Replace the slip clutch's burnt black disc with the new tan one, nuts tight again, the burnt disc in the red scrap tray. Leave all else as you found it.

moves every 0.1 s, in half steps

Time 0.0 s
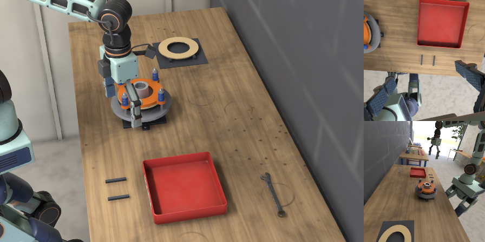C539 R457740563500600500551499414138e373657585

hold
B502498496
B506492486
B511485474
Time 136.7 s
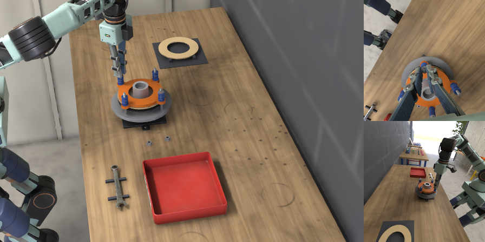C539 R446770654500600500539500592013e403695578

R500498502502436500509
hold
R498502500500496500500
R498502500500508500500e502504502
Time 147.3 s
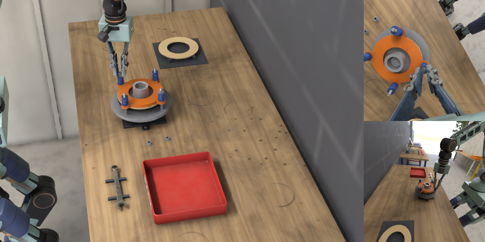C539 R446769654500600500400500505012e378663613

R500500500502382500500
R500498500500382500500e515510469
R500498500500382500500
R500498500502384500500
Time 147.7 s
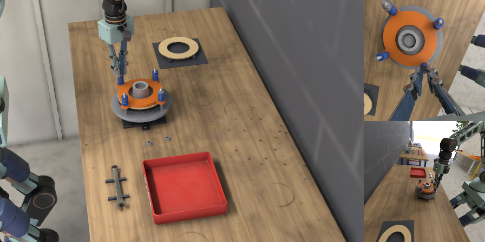C539 R446769654500600500434500425012e381665608

R500498500502384500500e518516464
R500498502502384500500
R500498502502384500500e525524459
R500498502502382500500
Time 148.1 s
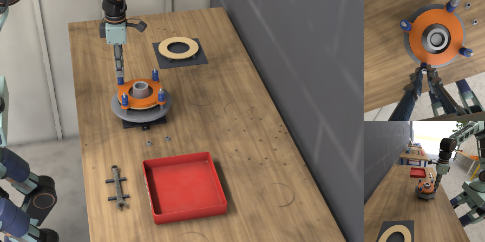C539 R446769654500600500517500401012e385669599

R500498502502382500500e527532457
R500498502502382500500
R500498502502382500500e531538456
R500498502502382498500
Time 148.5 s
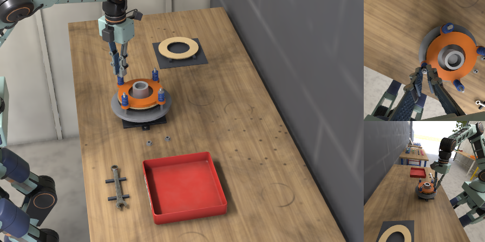C539 R446769654500600500588500452013e391676590

R500498502502382498500e531544458
R500498502502384500500
R500498502502384500500e533550466
R500498502502382498500
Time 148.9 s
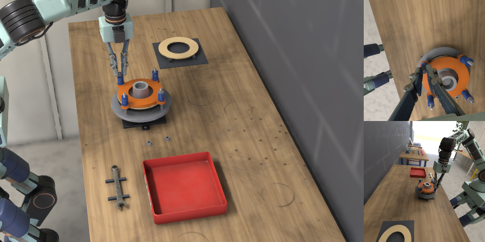C539 R446769654500600500593500538013e398686582

R500498502502382498500e530552474
R500498502500384500500
R500498502500390500510
R500498502502432500509e518530489
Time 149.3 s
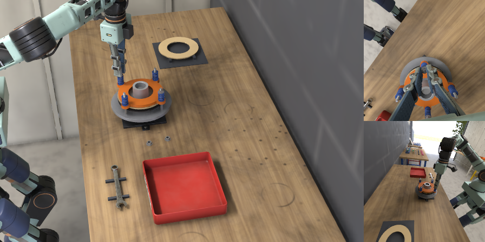C539 R446769654500600499530501595014e404696577

R500500502502478500500
hold
hold
hold
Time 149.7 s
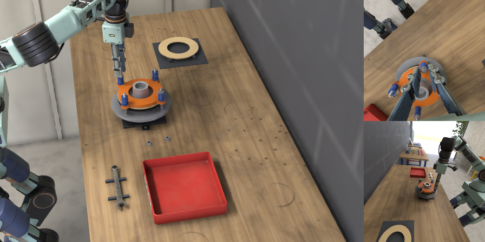C539 R446769654500600500521500598022e405698576

R500500500500550500500
R500500500500598502500e476458516
R498498500498616502500
R500500500498618502500e472452523
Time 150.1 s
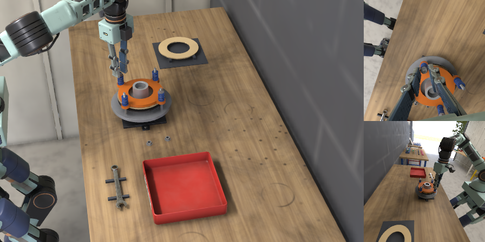C539 R446769654500600500572500570022e400690580

R500500500500618500500
R500500498500616500500e470454528
R500500498500616502500
R500500500500616502500e470458536
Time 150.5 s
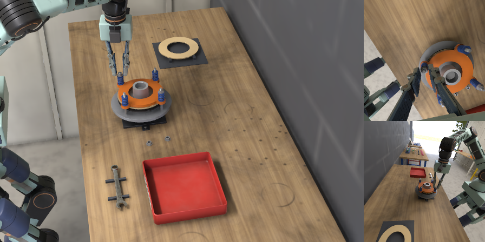C539 R446769654500600500599500488022e394680586

R500500500498616500500
R500500500498618500500e471462542
R500500500500618502500
R500500500500618502500
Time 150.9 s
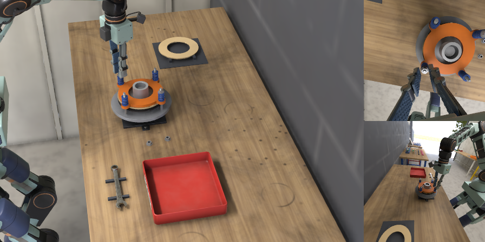C539 R446769654500600500553500415022e387672595

R500498500498616500500e475472541
R500498500498616500500
R500500498500616500500
R500500500500616500500e480484534
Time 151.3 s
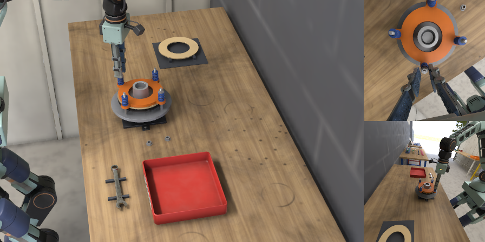C539 R446769654500600500467500406022e382666605

R498500500500616500500
R500502500500616500500
R500500500498616502500e490492524
R500500500498616502500
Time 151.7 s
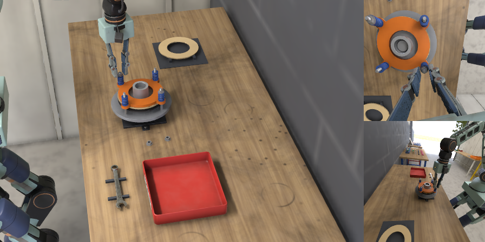C539 R446769654500600500406500466022e379664611

R500500500498618500500
R500500500498618500500e489494520
R500500500500618500500
R502500498500608500500
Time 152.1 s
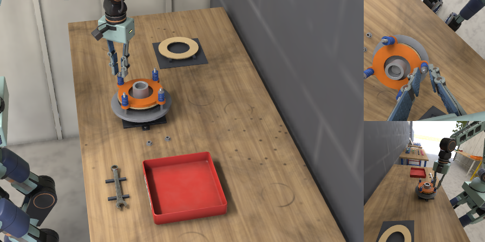C539 R446769654500600501415499553022e377662616

R500500500498568500500
R500502500498524500487
hold
hold
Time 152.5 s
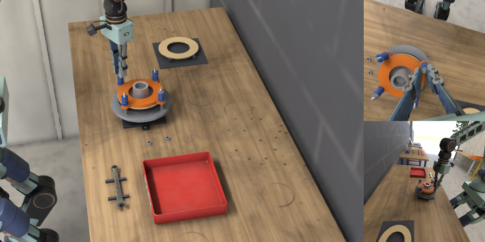C539 R446769654500600500435500576013e376662618

hold
R500498498500492500500
R500498500500450500495e504502487
R500498500502406500504
